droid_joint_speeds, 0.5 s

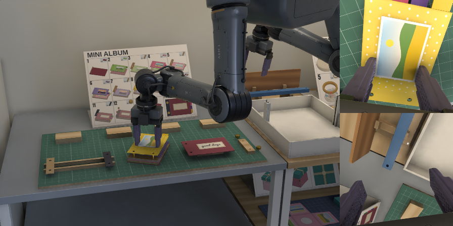R joints -31 -3 4 142 2 -101 -97, 278 -262 193, 18 0 -98, -98 0 -18, 94. L joints -16 9 -11 110 66 -96 68, 298 295 55, 0 0 -100, -86 -51 0, 59. Torso joints 663. Base. Camera -705 1205 702, 65 -66 -37, -71 -70 -1

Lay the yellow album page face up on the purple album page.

[0.00, 0.00, 0.00, 0.00, 0.00, 0.00, 0.00, 0.00, 0.00, -0.09, 0.07, -0.05, -0.01, 0.07, -0.09, 0.44, 0.000, 0.000, 0.000, 0.000]
